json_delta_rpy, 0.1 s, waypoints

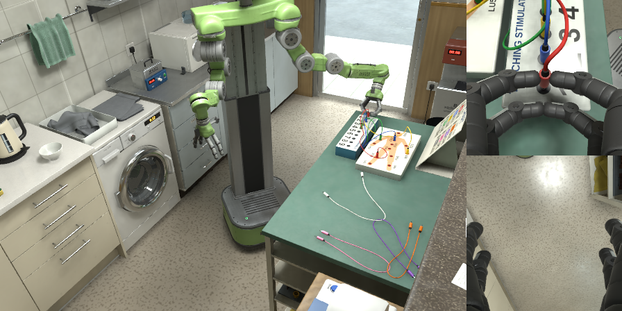R 397 -341 1007, -2 3 -100, 87 48 0, 126, tips 18 -74 147, 18 74 147, -18 74 147, -18 -74 147. L 242 610 878, 43 -49 -76, -75 -66 0, 7, tips 19 12 131, 18 -11 130, -18 -7 130, -18 6 130. Base. Camera 2030 -581 2111, -80 17 -57, 27 96 -9

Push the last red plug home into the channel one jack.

{"right": {"position": {"x": 0.1, "y": -0.1, "z": -0.1}, "rotation": {"roll": 0.0, "pitch": 0.0, "yaw": 0.8}, "thumb": {"thumb_x": 0.0, "thumb_y": 0.1, "thumb_z": 0.0}, "index": {"index_x": 0.0, "index_y": -0.1, "index_z": 0.0}, "middle": {"middle_x": 0.0, "middle_y": -0.1, "middle_z": 0.0}, "ring": {"ring_x": 0.0, "ring_y": 0.1, "ring_z": 0.0}}, "left": {"position": {"x": -5.0, "y": 6.2, "z": -4.2}, "rotation": {"roll": 6.2, "pitch": 5.9, "yaw": 0.3}, "grip": 0.00, "thumb": {"thumb_x": -0.3, "thumb_y": -2.9, "thumb_z": -1.8}, "index": {"index_x": 1.0, "index_y": 3.8, "index_z": -1.8}, "middle": {"middle_x": 0.0, "middle_y": 2.9, "middle_z": -1.6}, "ring": {"ring_x": 0.0, "ring_y": -2.9, "ring_z": -1.6}}, "base": {"forward": 0.4, "left": -0.2, "turn_left": 0.0}}
